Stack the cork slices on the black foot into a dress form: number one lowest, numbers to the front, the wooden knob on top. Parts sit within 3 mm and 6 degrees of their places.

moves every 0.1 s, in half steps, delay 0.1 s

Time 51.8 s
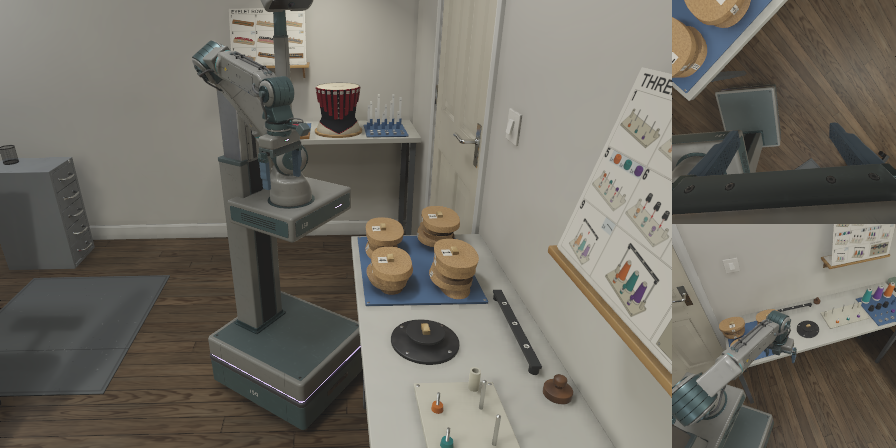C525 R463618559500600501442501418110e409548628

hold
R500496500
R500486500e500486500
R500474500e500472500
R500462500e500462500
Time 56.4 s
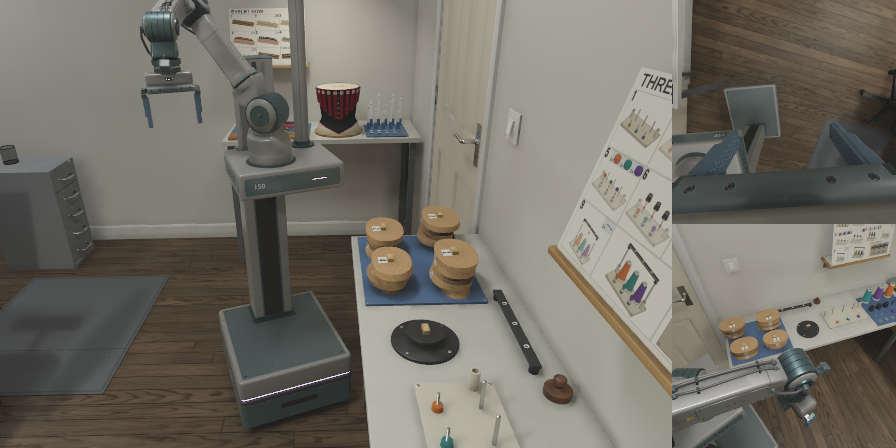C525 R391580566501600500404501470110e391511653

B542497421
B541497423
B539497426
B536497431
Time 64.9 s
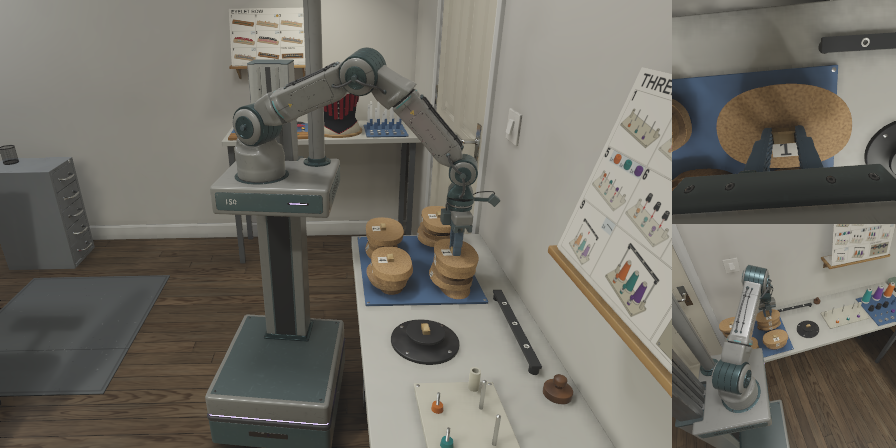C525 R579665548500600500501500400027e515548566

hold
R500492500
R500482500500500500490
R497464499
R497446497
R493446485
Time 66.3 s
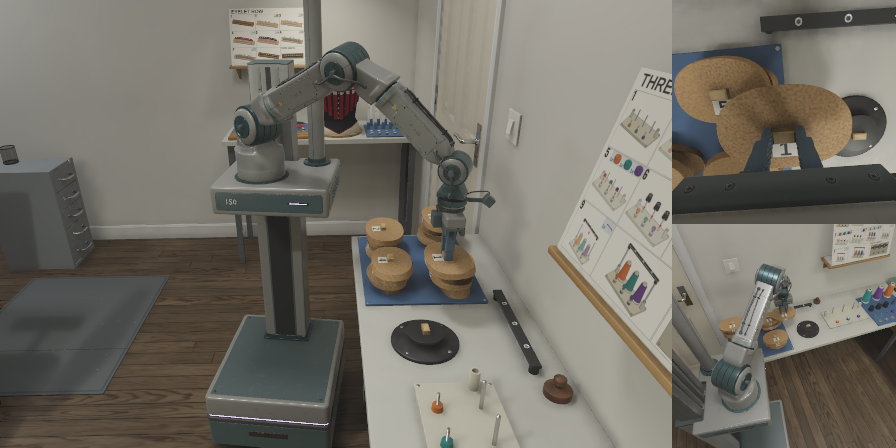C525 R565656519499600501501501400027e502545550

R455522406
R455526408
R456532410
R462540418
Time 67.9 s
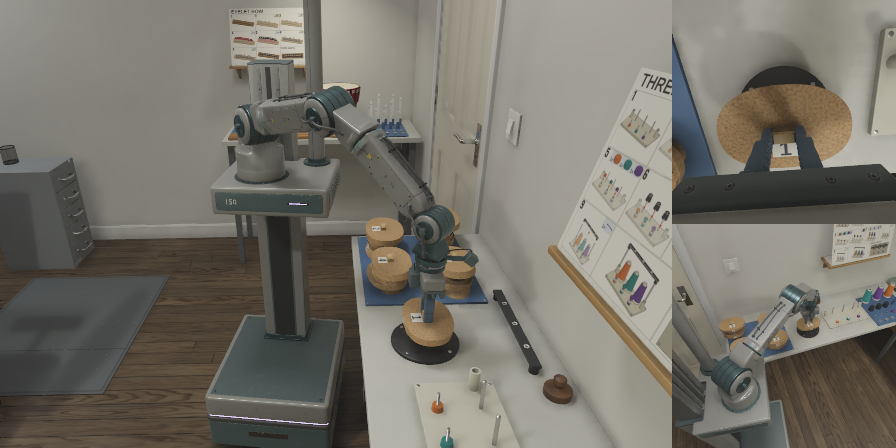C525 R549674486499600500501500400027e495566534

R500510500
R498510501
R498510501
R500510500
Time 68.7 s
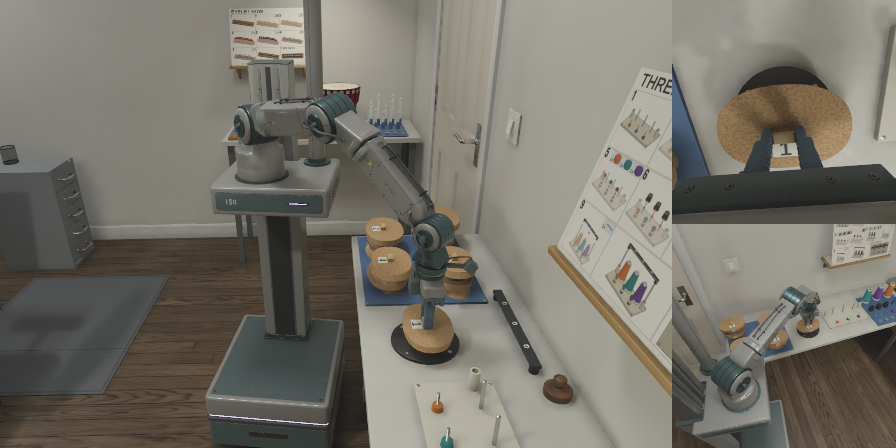C525 R549678486499600500501500400027e496569533

hold
R500500500
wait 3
R500500500500500500517
hold
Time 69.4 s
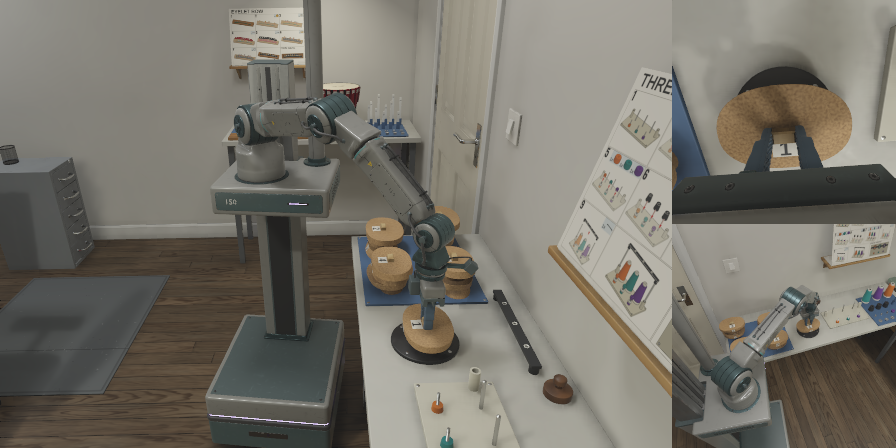C525 R550678485499600500501500400032e496569533

hold
hold
R498496501
R498486501
R499472503
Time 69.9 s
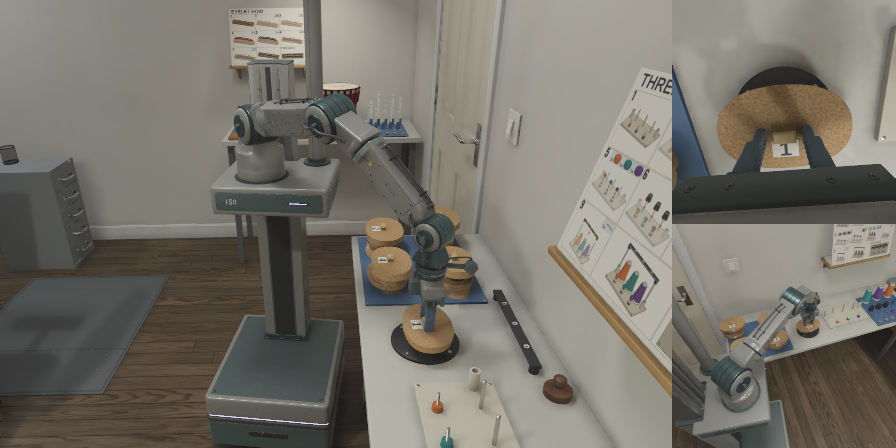C525 R549677486499600500501500400044e496568534

R498456510
R496450529
R493456556
R491468581
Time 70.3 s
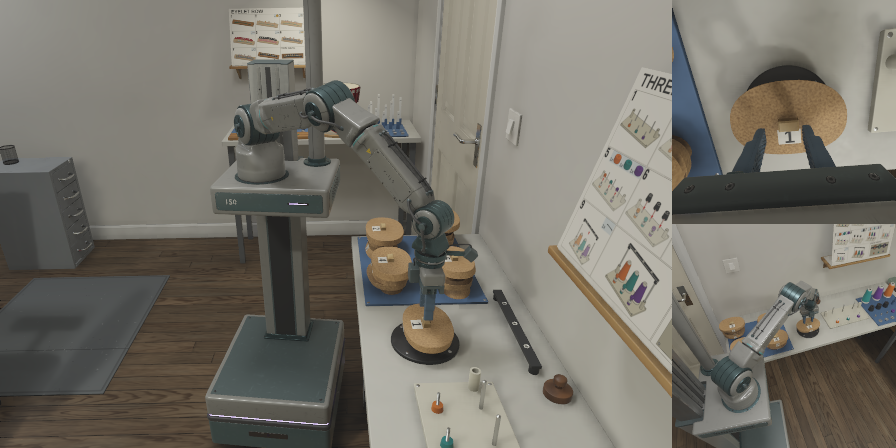C525 R549668490500600500501500400044e494557537

R487472596
R487474601
R486478603
R486482603
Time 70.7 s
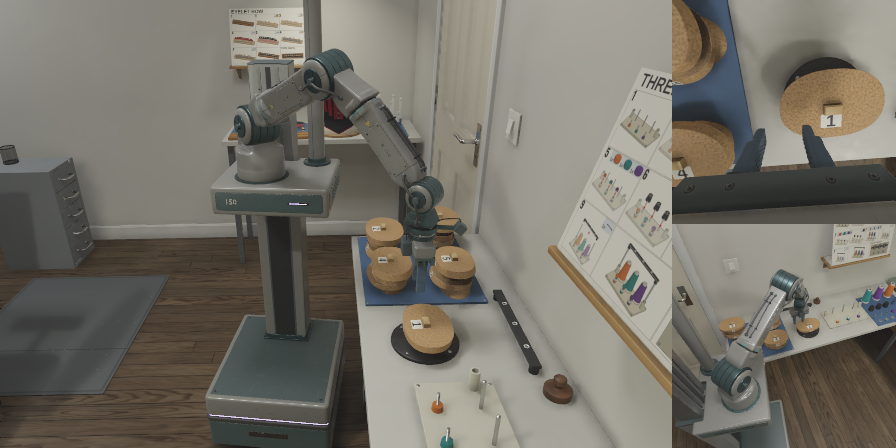C525 R546663510500600500501500400044e494541546

R484486604
R484488604
R485490606
R487492605
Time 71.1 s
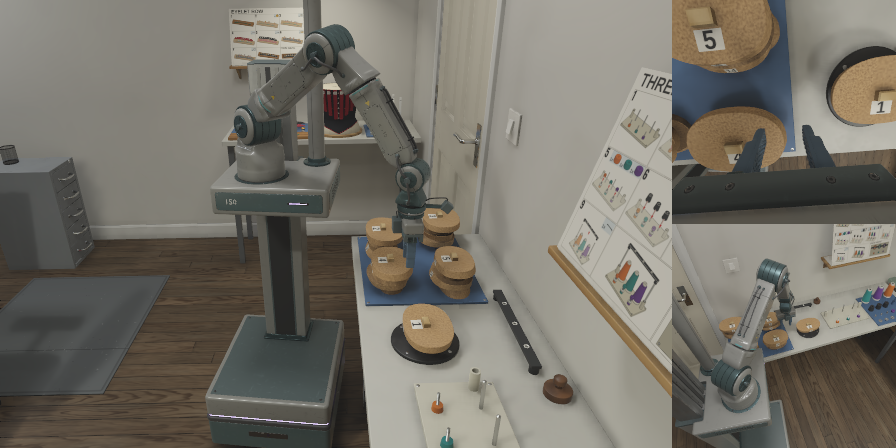C525 R543660533500600500501500400044e496530558

R487494605
R485496606
R484498604
R484498604
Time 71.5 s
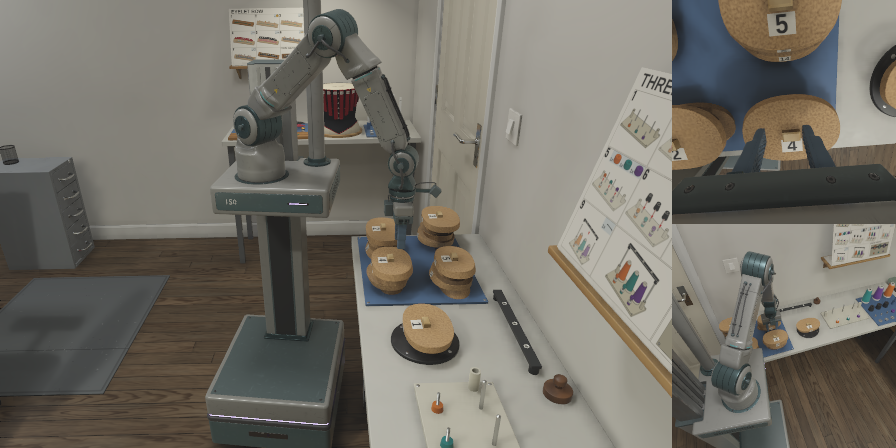C525 R540659556500600500501500400044e498524570

R487500605
R485502606
R485504606
R485508602
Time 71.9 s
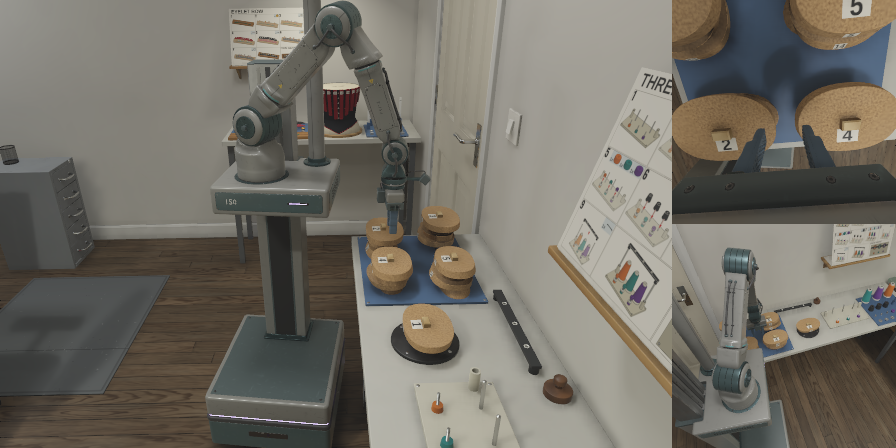C525 R537659578500600500501500400044e502520585

R487514592
R490518573
R493520547
R496518524
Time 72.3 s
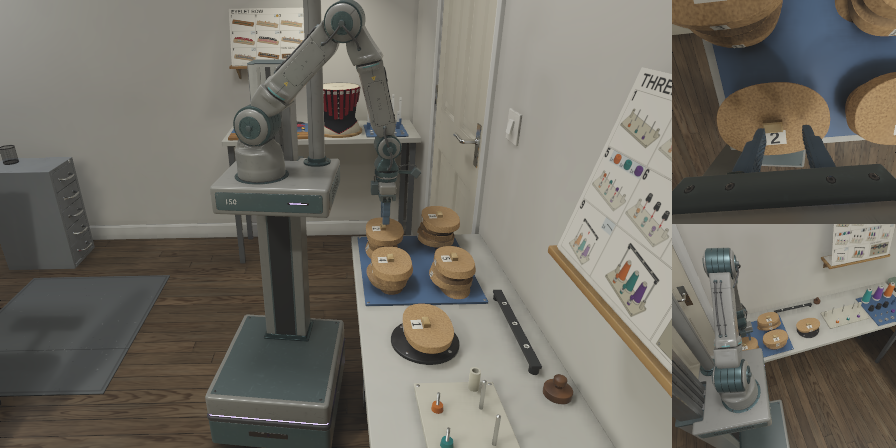C525 R534662597500600500501500400044e507521596

R497510508
hold
hold
R501504497
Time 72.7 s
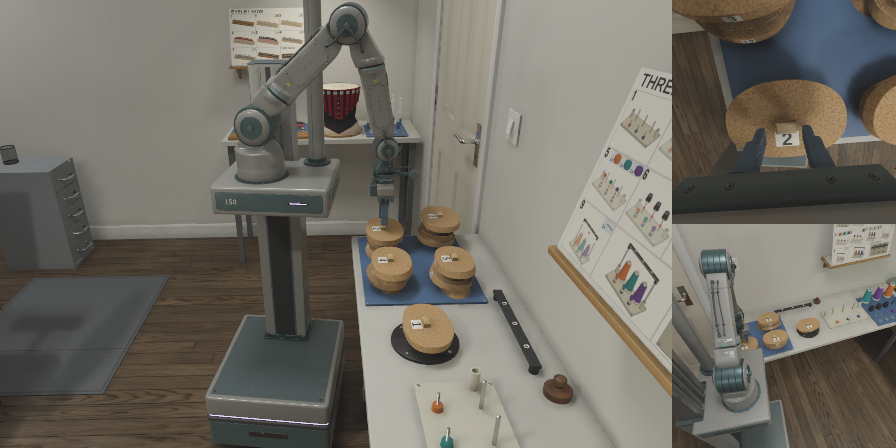C525 R534664598500600500501500400044e508522597

R501510497
R500518496
R499524498
R500522500
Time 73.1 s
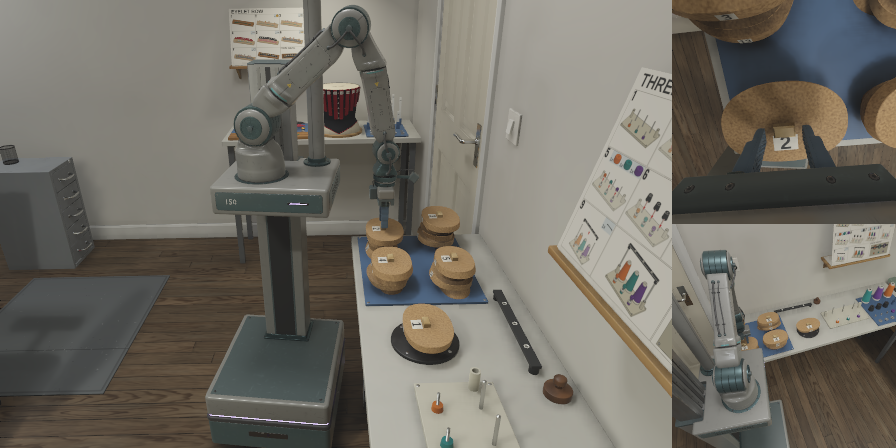C525 R534668598500600500501500400044e510525597

R500514500
hold
hold
R500500500500500500495
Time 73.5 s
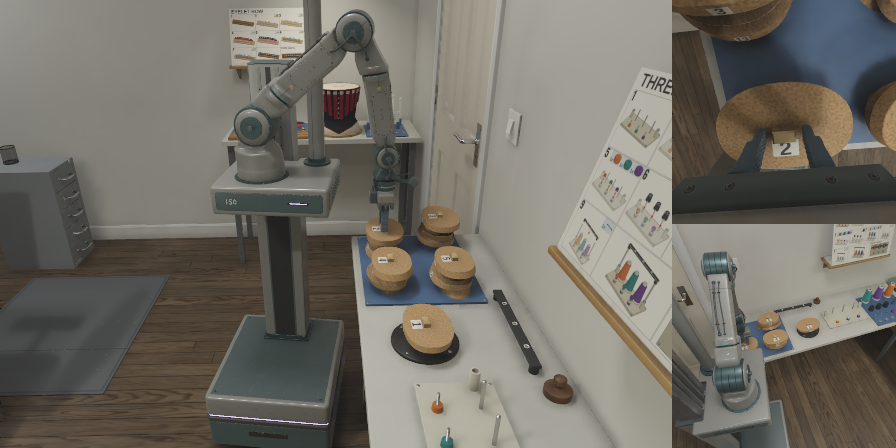C525 R534670598500600500501500400044e512526597

hold
hold
hold
R500500500500500500480
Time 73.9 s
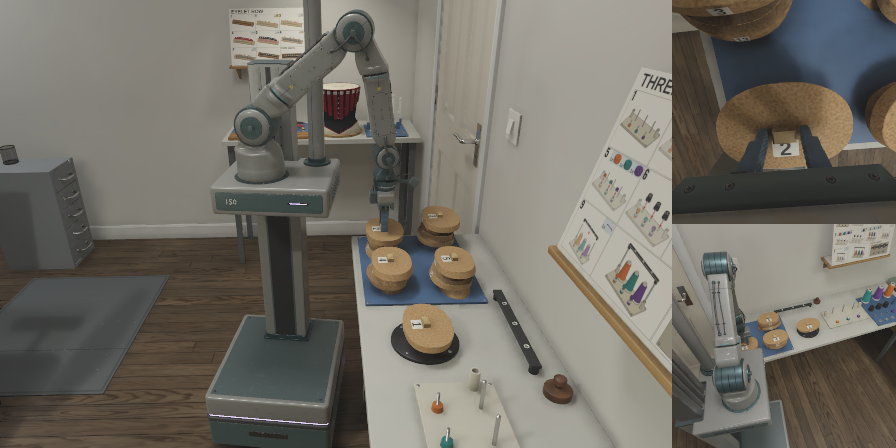C525 R534670598500600500501500400039e512526597

hold
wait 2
R500498500
R500486500
R499470498
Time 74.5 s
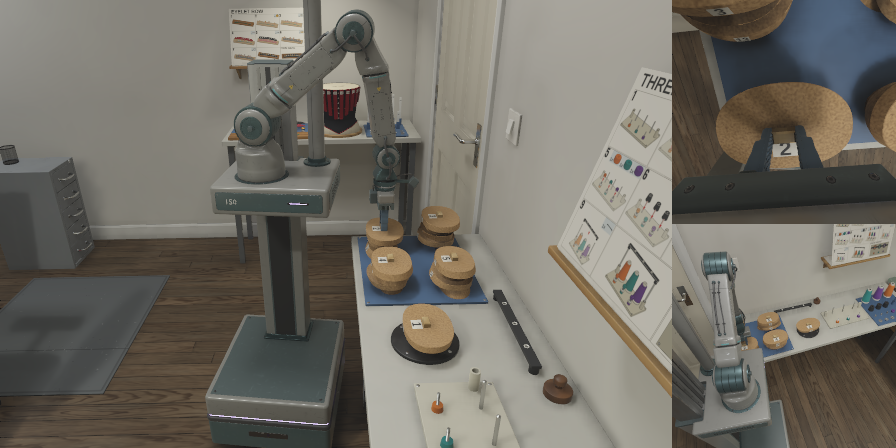C525 R534669598500600500501500400027e511526597

R499448498
R501430493
R504434470
R506448442
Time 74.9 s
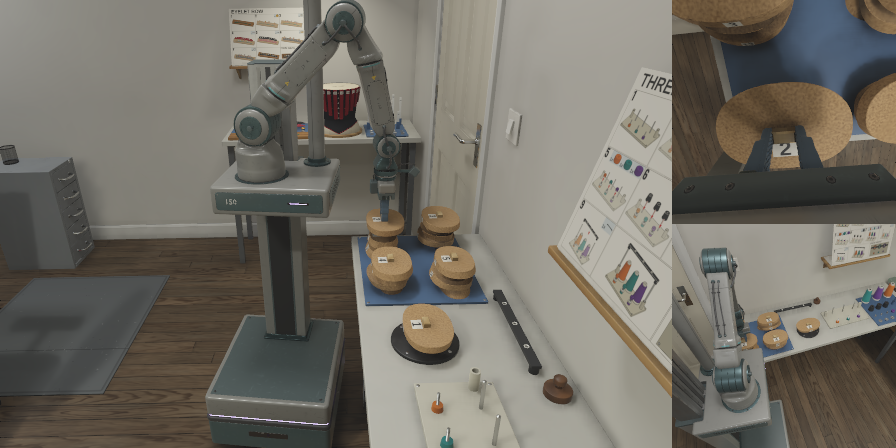C525 R534657596500600500501500400027e501516594

R512466415
R515478398
R515488389
R515494389
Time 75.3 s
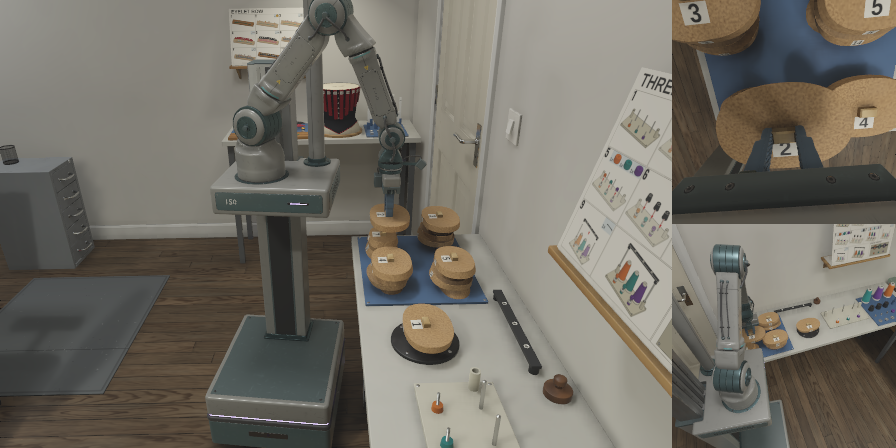C525 R537651577499600500501500400027e495516581

R515498389
R515500389e494522445
R515504389
R513508390
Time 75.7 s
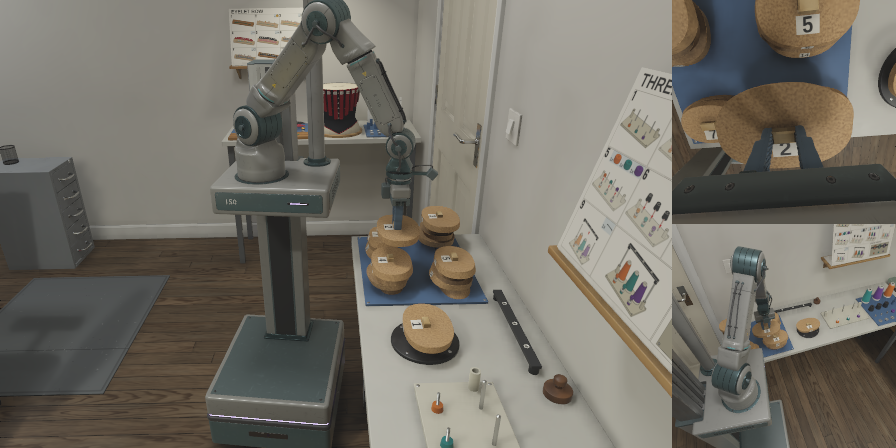C525 R540650553499600500501500400027e493521568

R513510390
R515512389
R516514391
R514518392
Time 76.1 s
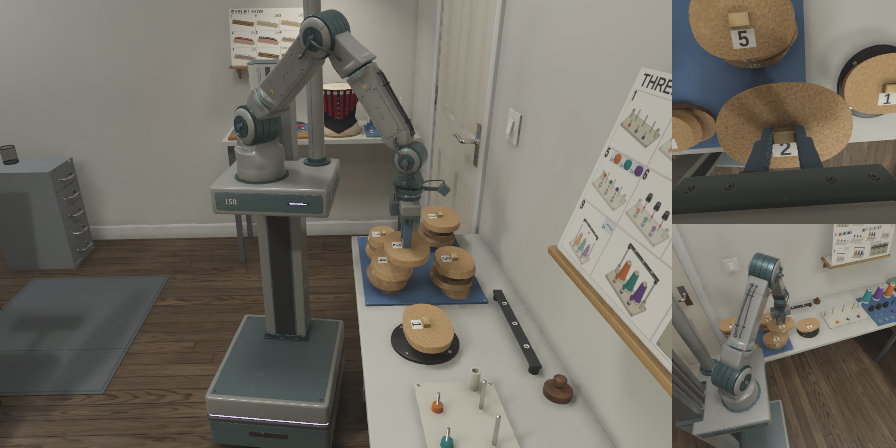C525 R543653530499600501501501400027e493530555

R514522392
R514524392
R513528395
R512532397
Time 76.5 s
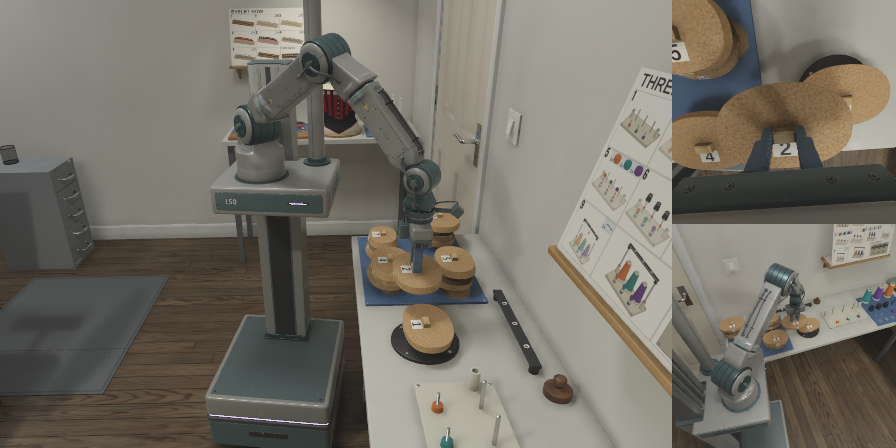C525 R547658506499600501501501400027e493544543

R512538406
R511542418
R507538448
R503528474
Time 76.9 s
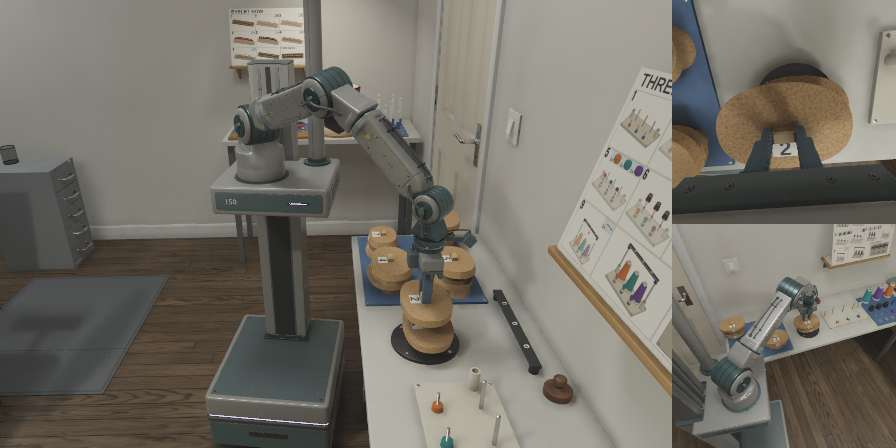C525 R549666487499600501501501400027e494561535

R503514492
hold
hold
hold
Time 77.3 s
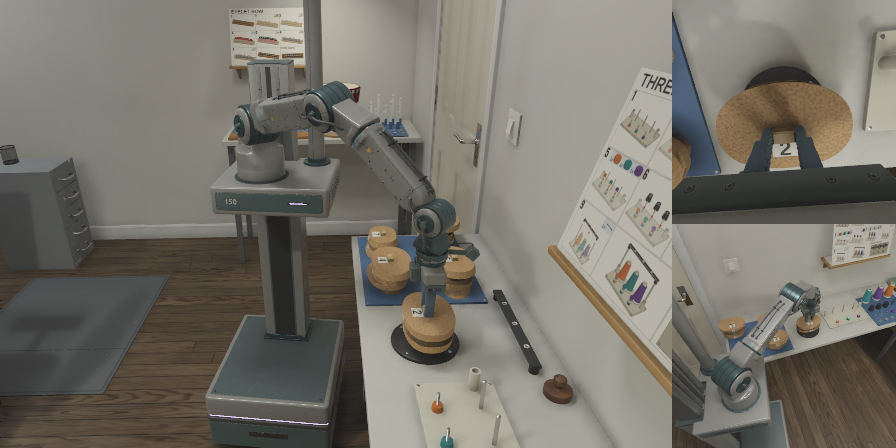C525 R549669485499600500501500400027e495563535

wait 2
R500502500
R500506500
R500510500
R500510500
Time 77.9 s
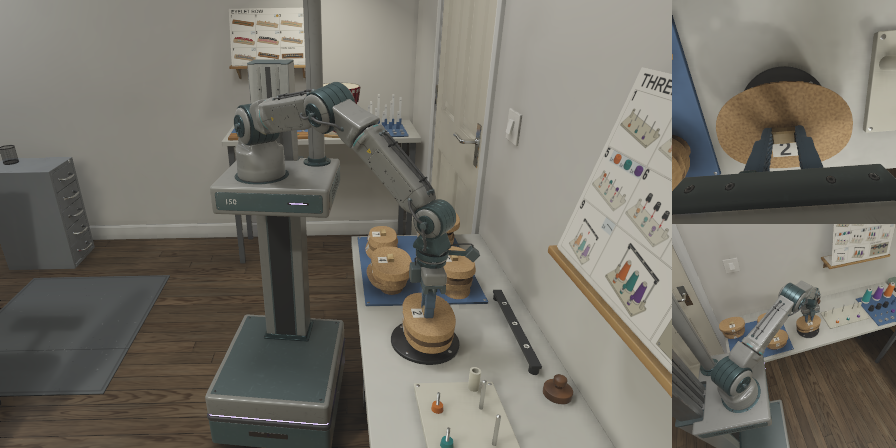C525 R550670485499600500501500400027e495564534

R498510501
R498510501
R498510501
R500506500
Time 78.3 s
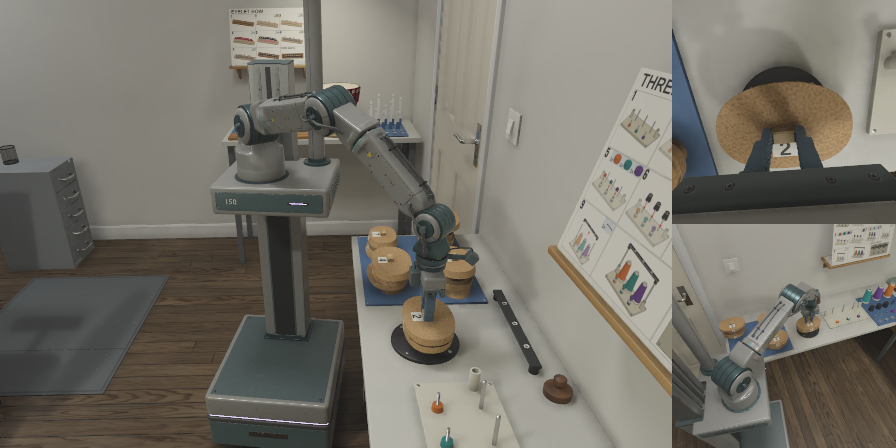C525 R549673485499600500501500400027e495565534

R500502500
hold
hold
R500502500500500500517
hold
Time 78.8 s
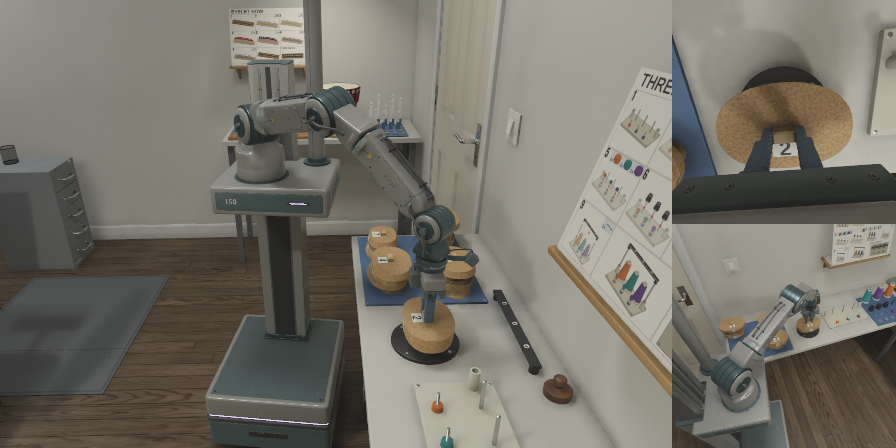C525 R549673485499600500501500400044e495566534

hold
hold
R500492500
R500480500
R501464506
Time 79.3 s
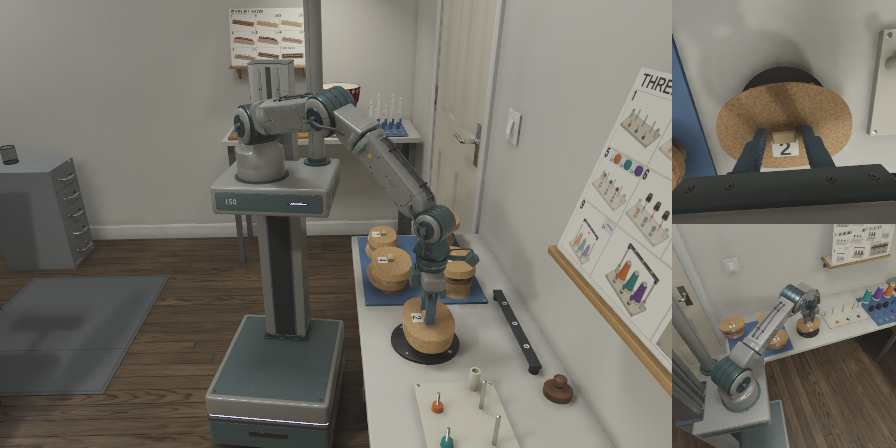C525 R550671485499600500501500400044e495565534

R502450514
R509448533
R516458563
R521468587
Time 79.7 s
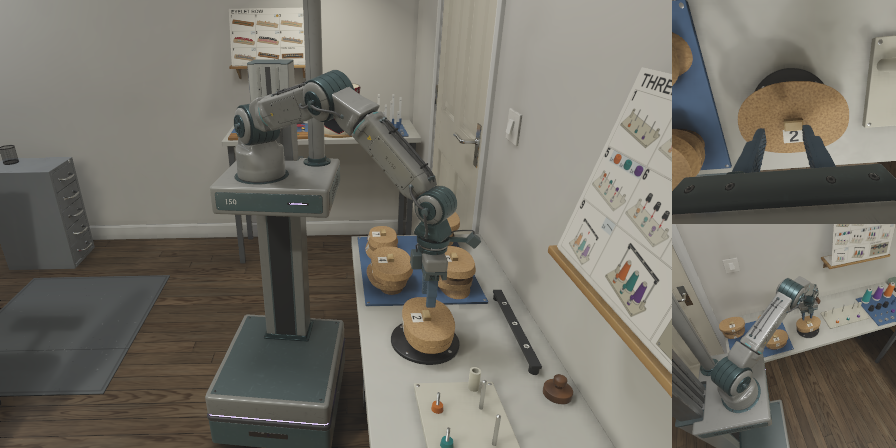C525 R551662493500600500501500400044e495554539

R524472599
R525478601
R526482603
R526486605
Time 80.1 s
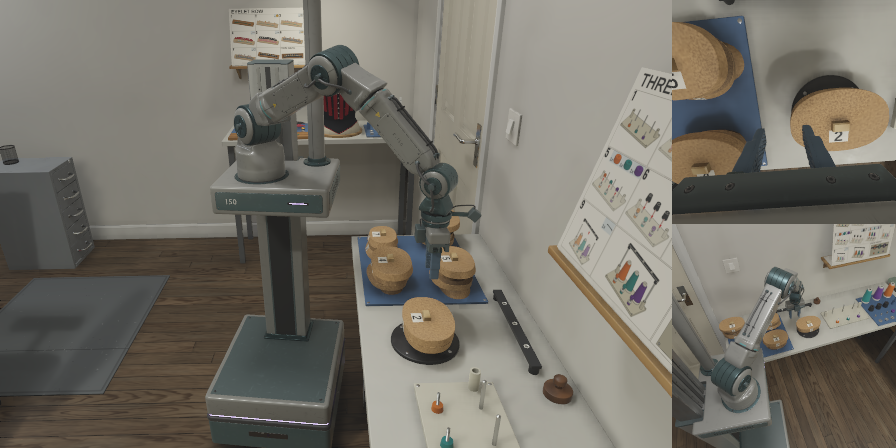C525 R557657515500600500501500400044e499542549

R525488605
R524490604
R526492603
R526494605
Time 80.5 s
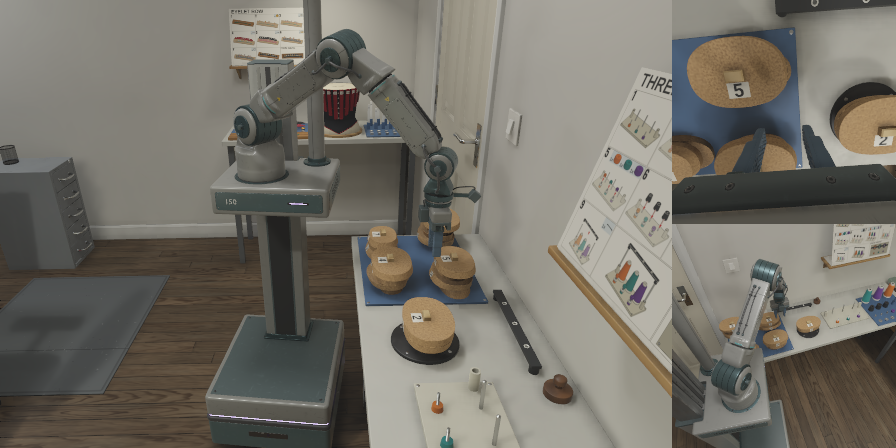C525 R562655537500600500501500400044e503535560

R526494605
R525496605e524484562
R524496604
R526496605
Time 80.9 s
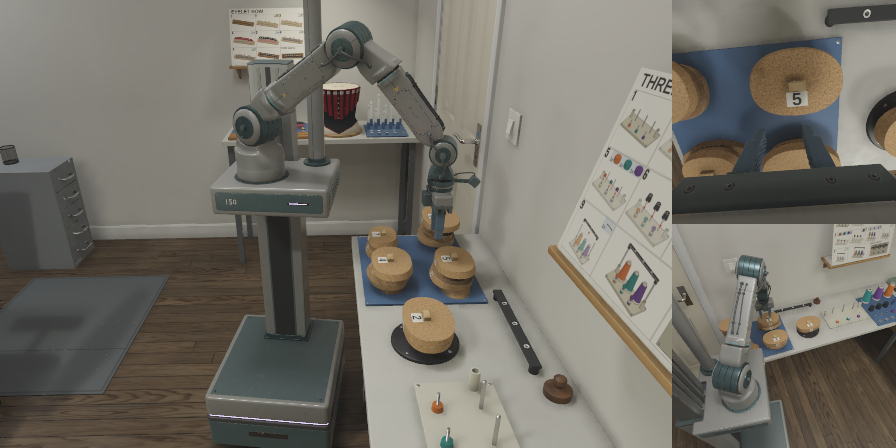C525 R568654560500600500501500400044e508532573

R525500605
R524502604
R526502603
R526504605
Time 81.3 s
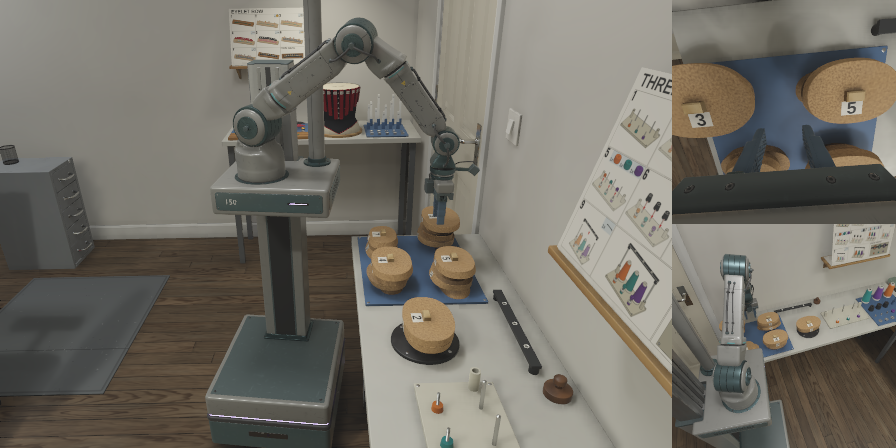C525 R573654582500600500501500400044e513532585

R525506605
R524510599
R521514589
R517518569
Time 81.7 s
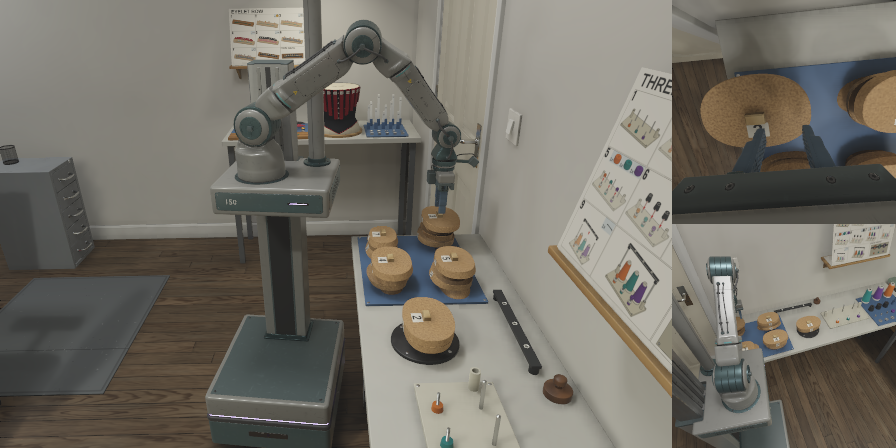C525 R578656604499600500501500400044e518534597

R509520544
R503516521
hold
hold
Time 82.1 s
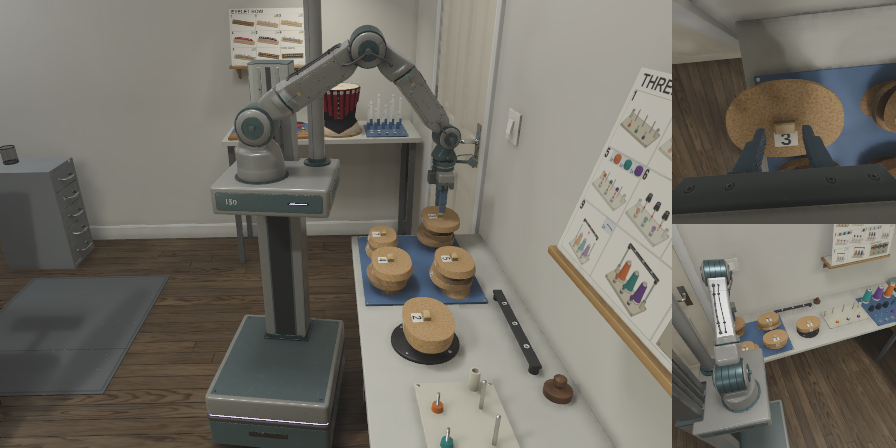C525 R580659610500600500501500400044e520537601

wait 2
R500504500
R499510498
R499520498
R499526498
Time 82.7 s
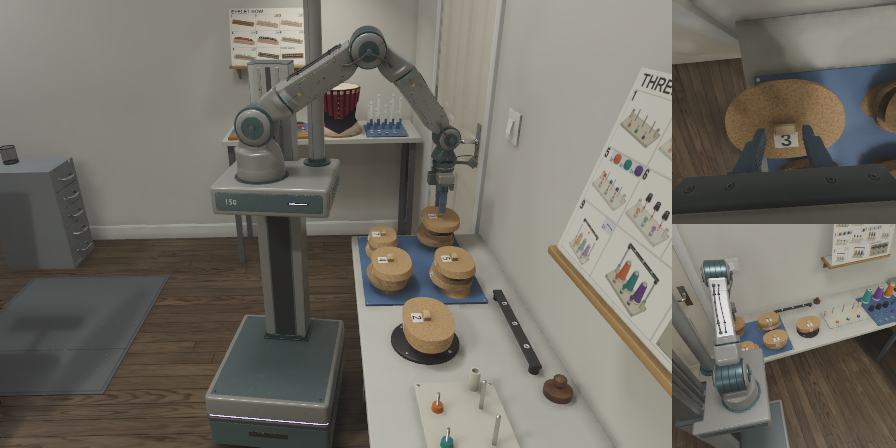C525 R580661610500600500501500400044e521538601

R500522500
R500514500
hold
hold
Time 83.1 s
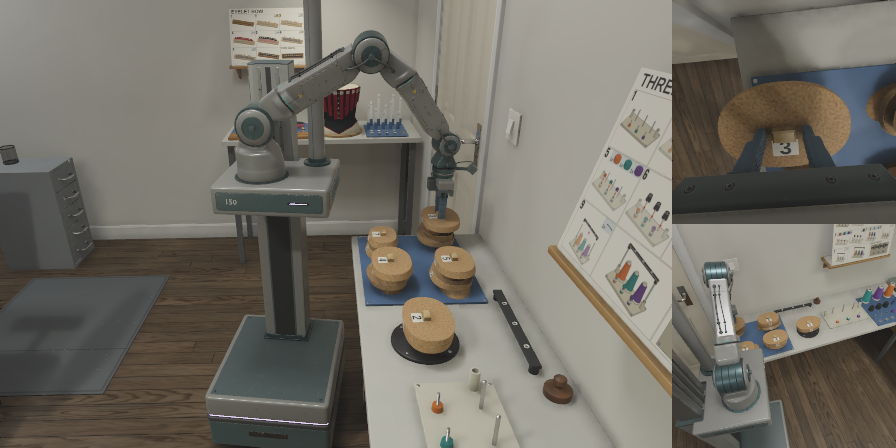C525 R580665610500600500501500400044e523541601

R500500500500500500495
hold
hold
hold
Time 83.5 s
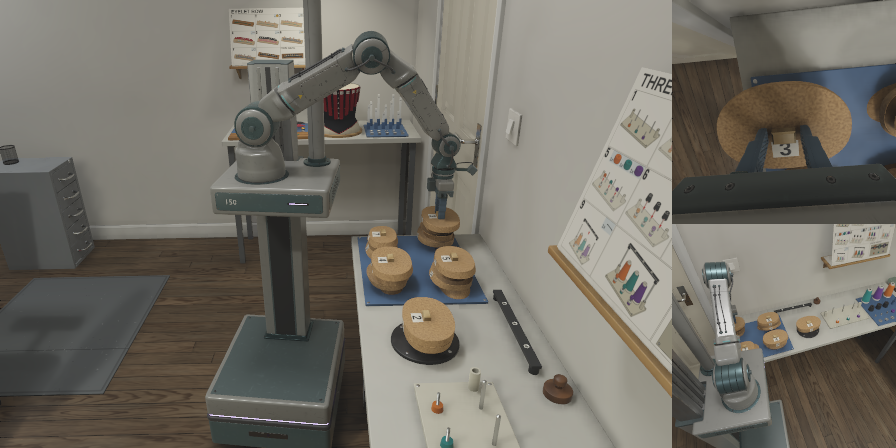C525 R580665609500600500501500400039e523541601

R500498500500500500480
hold
hold
hold
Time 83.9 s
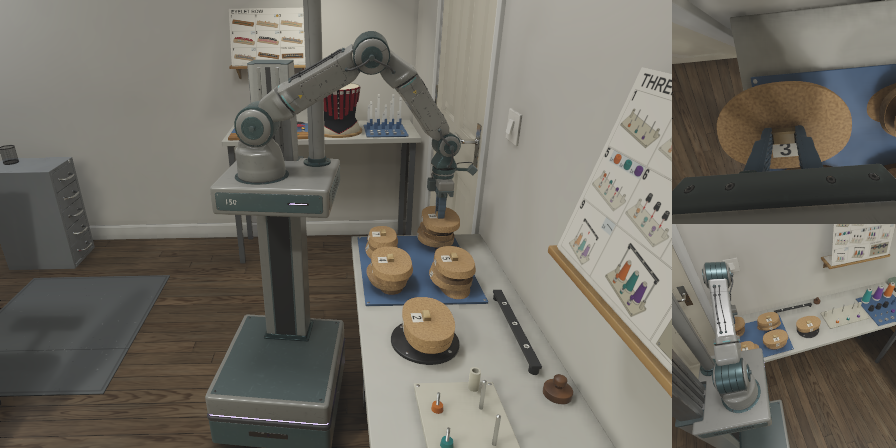C525 R580665610500600500501500400027e523541601

R498498501
R498486501
R500470500
R499450498
R498438490
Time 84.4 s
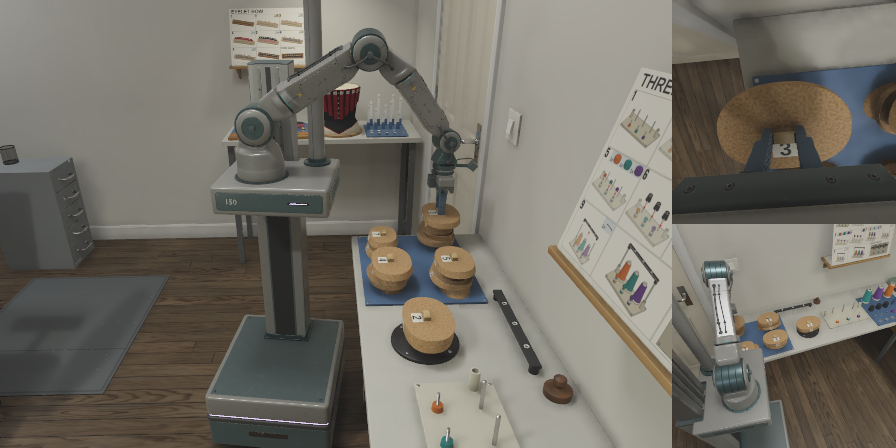C525 R580659609500600500501500400027e520537601

R491446467
R485464439
R479482413500500500500
R475492399
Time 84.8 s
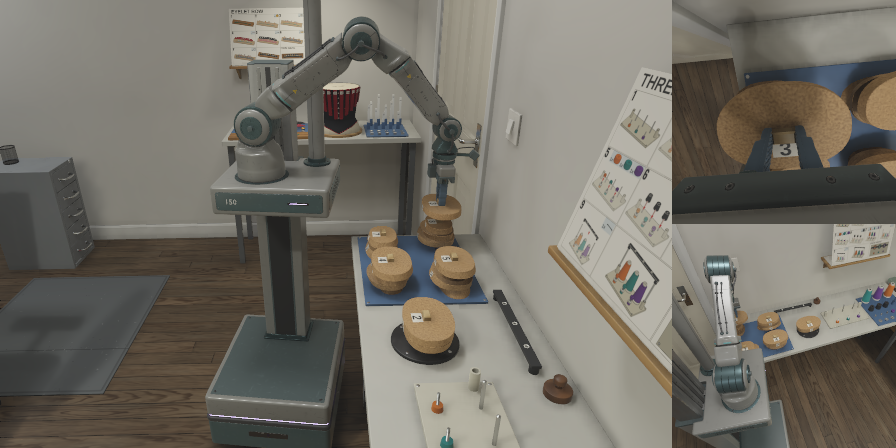C525 R577651598500600500501500400027e515531594

R473498394
R472500392
R472504392
R472504392
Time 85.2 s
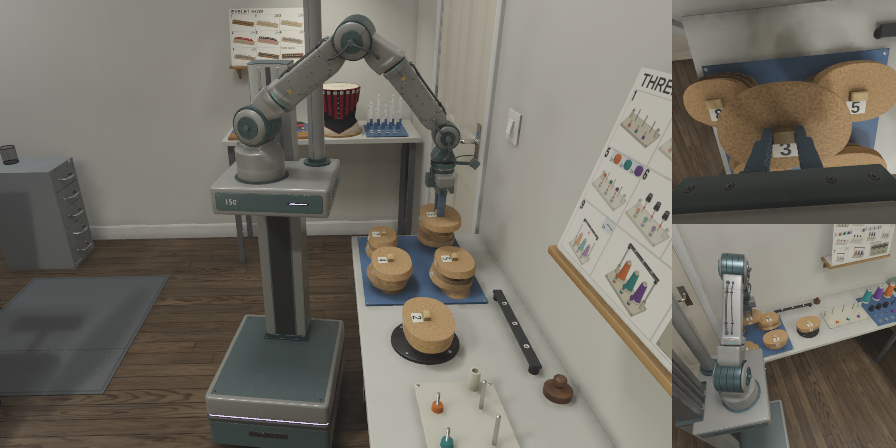C525 R571651574500600500501500400027e510530581

R474506391
R474506391
R474506391
R472506392e481514449
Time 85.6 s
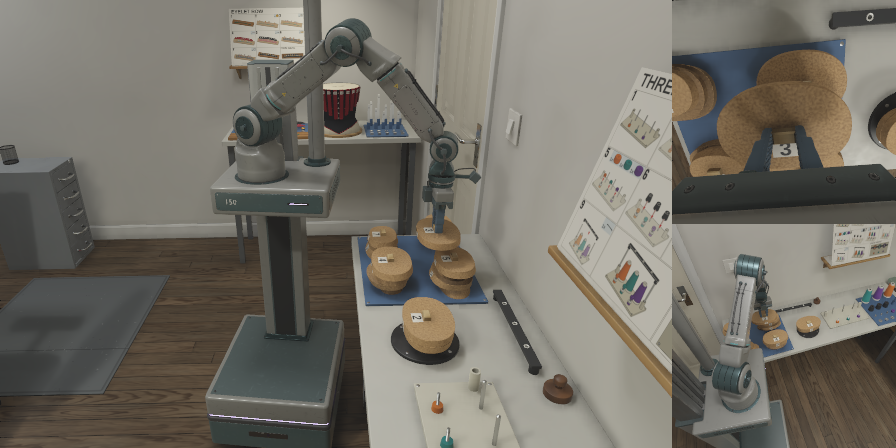C525 R565652551500600500501500400027e505532568

R472508392
R473508394
R473508394
R472508392
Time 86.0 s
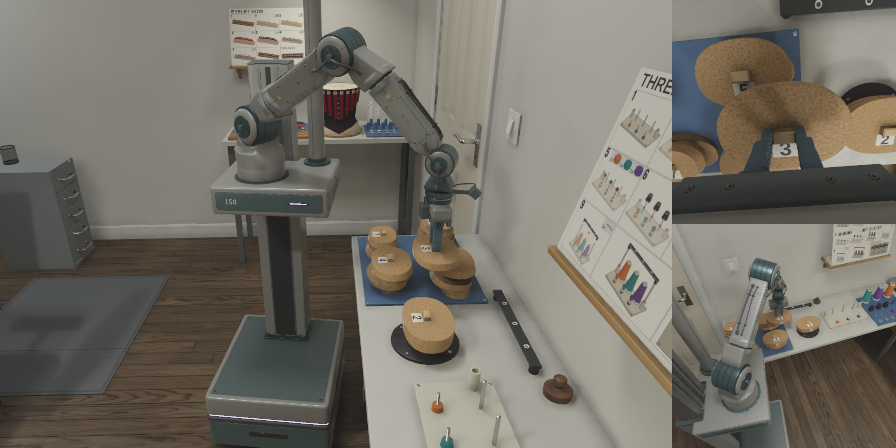C525 R560654527499600500501500400027e501537556

R474510391
R474510391
R473512394
R474516395
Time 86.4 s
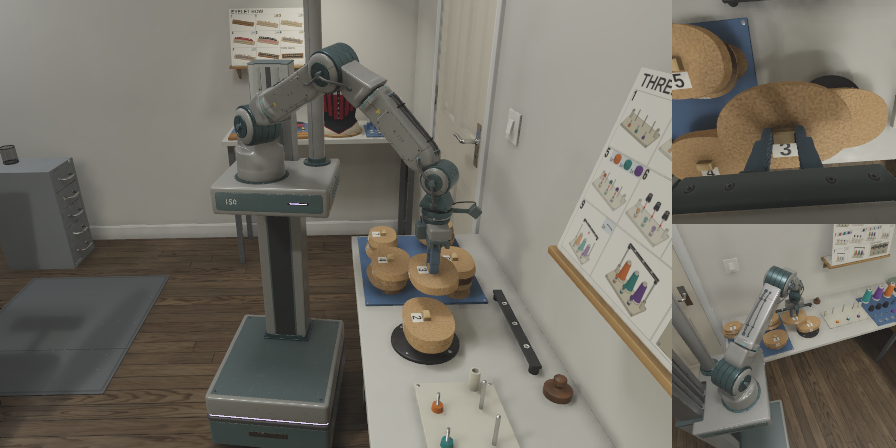C525 R554656504499600500501500400027e496546544

R475522404
R478528415
R486530445
R493526475
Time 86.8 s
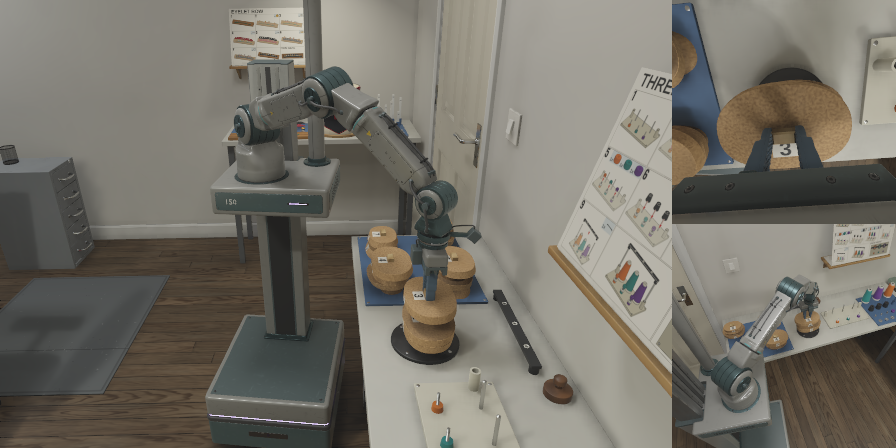C525 R549662486499600501501501400027e494558536

R498514492
hold
hold
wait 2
R500500500
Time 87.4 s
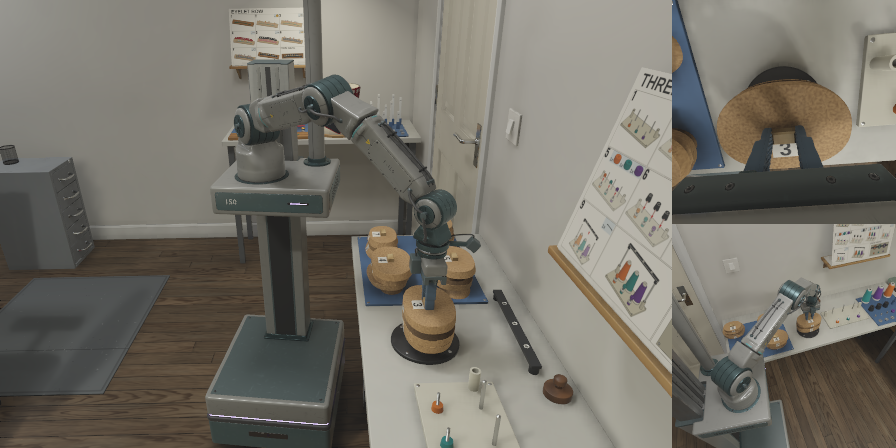C525 R549664485500600500501500400027e494559535

R500504500
R501508502
R501510502
R500512500
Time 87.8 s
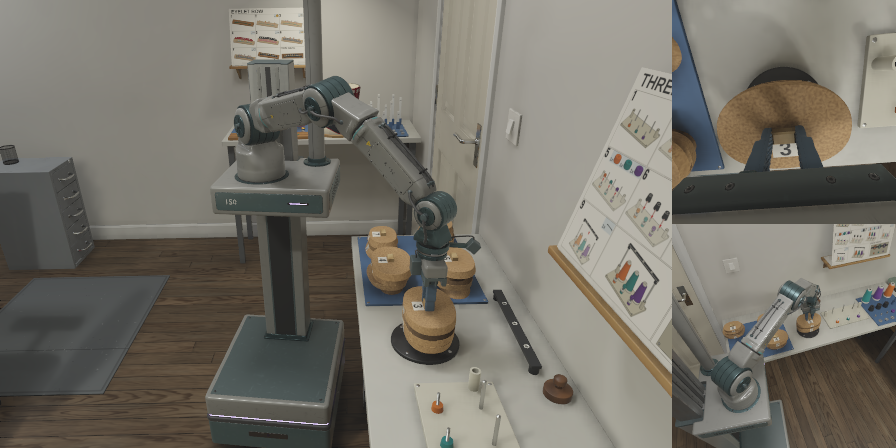C525 R550666486499600500501500400027e495560535

R500512500
R498510501
R498508501
R499506498
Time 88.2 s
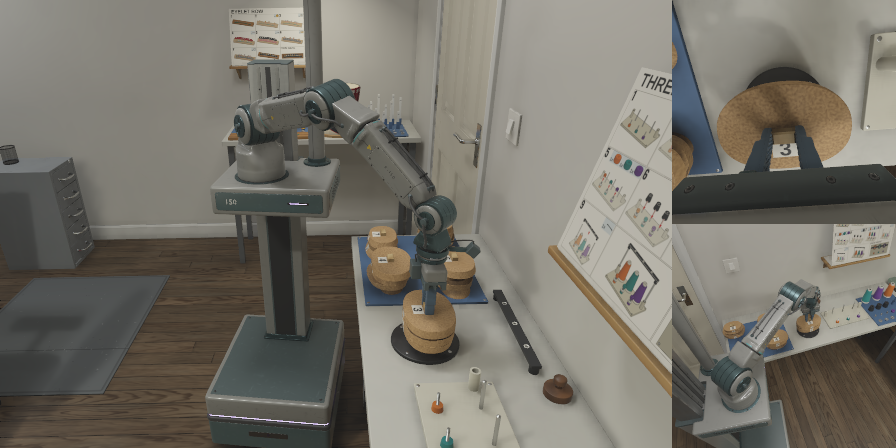C525 R549668486499600500501500400027e495562535

hold
R500500500
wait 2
R500502500499500498517
hold
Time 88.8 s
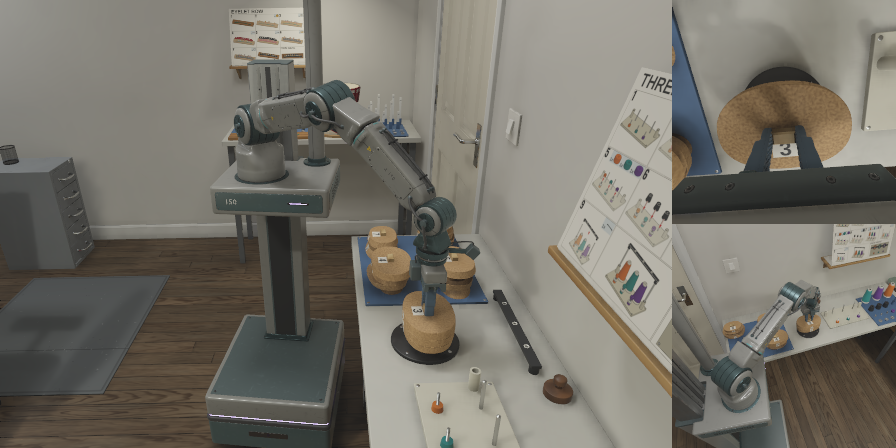C525 R550668485500600500501500400027e495562535

hold
hold
R498494501
R498482501
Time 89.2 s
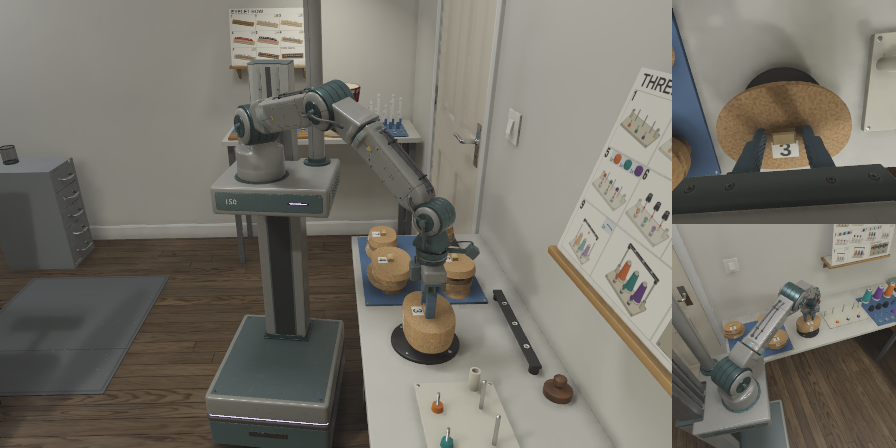C525 R549668485500600500501500400044e495562535

R500468504
R497458512
R493460532
R487474557
